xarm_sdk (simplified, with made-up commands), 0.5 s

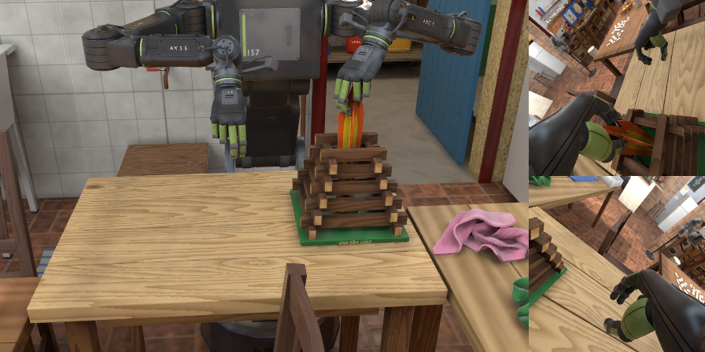R 460 -97 196, -1 0 -100, 100 1 -1, 31, tips 15 24 125, 24 69 125, 7 70 125, -10 41 66, -21 39 60. L 450 160 285, 1 0 -100, -70 72 -1, 14, tips 14 -33 124, 24 -62 125, 7 -62 125, -10 -43 56, -22 -42 51. Base. Camera 1632 -93 733, -89 4 -46, 5 100 -1
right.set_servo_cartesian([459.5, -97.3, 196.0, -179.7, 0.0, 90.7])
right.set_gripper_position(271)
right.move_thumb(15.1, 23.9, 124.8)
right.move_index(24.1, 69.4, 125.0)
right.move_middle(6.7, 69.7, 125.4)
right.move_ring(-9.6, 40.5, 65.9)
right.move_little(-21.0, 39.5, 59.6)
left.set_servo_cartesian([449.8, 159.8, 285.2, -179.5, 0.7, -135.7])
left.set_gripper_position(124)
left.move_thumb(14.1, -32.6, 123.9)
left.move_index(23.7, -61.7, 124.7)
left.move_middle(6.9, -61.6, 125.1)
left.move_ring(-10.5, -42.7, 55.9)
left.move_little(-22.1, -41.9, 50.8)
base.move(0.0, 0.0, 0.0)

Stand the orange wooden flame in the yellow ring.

right.set_servo_cartesian([459.6, -97.4, 196.0, -179.7, 0.1, 90.7])
right.set_gripper_position(273)
right.move_thumb(15.1, 24.0, 124.8)
right.move_index(24.1, 69.5, 125.0)
right.move_middle(6.7, 69.8, 125.3)
right.move_ring(-9.6, 40.4, 65.3)
right.move_little(-20.8, 39.5, 59.8)
left.set_servo_cartesian([450.0, 159.6, 283.3, -179.5, 0.7, -135.2])
left.set_gripper_position(3)
left.move_thumb(16.0, -46.6, 118.9)
left.move_index(22.9, -56.0, 123.0)
left.move_middle(5.7, -54.2, 122.0)
left.move_ring(-10.7, -42.9, 55.8)
left.move_little(-21.7, -41.9, 50.7)
base.move(0.1, 0.1, 0.0)
